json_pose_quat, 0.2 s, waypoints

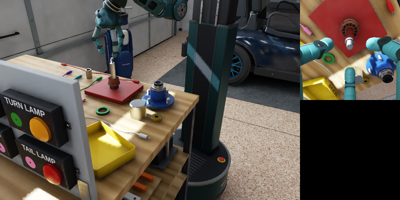R 491 -75 1020, 0 0 -100, -61 79 0, 56, tips 0 -36 153, 32 18 153, -31 18 152. Base. Camera 1040 665 1308, -63 -61 -49, -70 72 0
{"arm": {"position": [0.491, -0.075, 1.020], "rotation": [0.001, -0.323, 0.946, -0.002], "gripper": 0.056, "thumb": [0.000, -0.036, 0.153], "index": [0.032, 0.018, 0.153], "middle": [-0.031, 0.018, 0.152]}, "base": [0.000, 0.000, 0.000]}

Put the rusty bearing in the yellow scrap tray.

{"arm": {"position": [0.492, -0.076, 1.018], "rotation": [0.001, -0.322, 0.947, -0.001], "middle": [-0.032, 0.018, 0.152]}}
